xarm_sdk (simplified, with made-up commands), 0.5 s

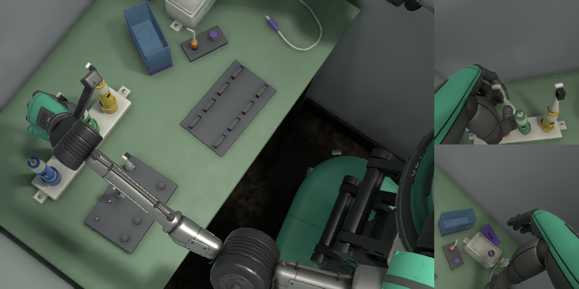R 575 -224 354, 0 0 -100, 100 0 0, 96, tips 15 -12 123, 21 106 124, 4 106 125, -13 107 122, -28 104 102. L 740 130 229, 2 -40 -92, -100 -6 0, 2, tips 18 -34 106, 19 -57 108, 7 -45 63, -10 -43 55, -22 -42 50. Base. Camera 344 348 1309, 9 -24 -97, -91 -42 2
right.set_servo_cartesian([574.6, -223.5, 353.8, -179.9, 0.0, 90.0])
right.set_gripper_position(850)
right.move_thumb(14.9, -12.0, 123.1)
right.move_index(21.1, 105.6, 124.2)
right.move_middle(3.9, 106.3, 125.3)
right.move_ring(-12.5, 106.7, 121.6)
right.move_little(-28.1, 104.4, 102.2)
left.set_servo_cartesian([740.0, 130.1, 229.5, -179.9, -23.7, -86.7])
left.set_gripper_position(17)
left.move_thumb(17.6, -33.7, 106.4)
left.move_index(19.4, -56.8, 108.4)
left.move_middle(6.8, -44.6, 63.2)
left.move_ring(-10.4, -43.3, 55.5)
left.move_little(-21.9, -41.9, 50.5)
base.move(0.0, 0.0, 0.0)

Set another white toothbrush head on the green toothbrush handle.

right.set_servo_cartesian([574.6, -223.4, 353.8, -179.9, 0.0, 90.0])
left.set_servo_cartesian([741.3, 114.9, 216.1, -179.3, -21.6, -86.5])
left.set_gripper_position(0)
left.move_thumb(18.4, -41.4, 102.4)
left.move_index(20.5, -47.8, 103.2)
left.move_middle(6.8, -44.6, 63.1)
left.move_ring(-10.6, -43.7, 55.3)
left.move_little(-21.5, -41.8, 50.4)
base.move(0.1, 0.0, 0.0)
